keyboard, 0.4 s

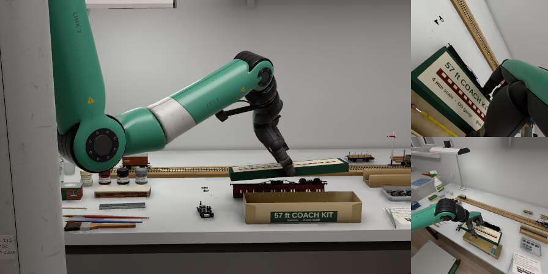R 184 363 1248, 48 87 -10, -1 12 99, 51, tips 21 9 153, 21 106 155, 9 56 79. Camera 480, 0 23 97, 100 1 0

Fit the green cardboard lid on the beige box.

> d17 f7 s23 x15
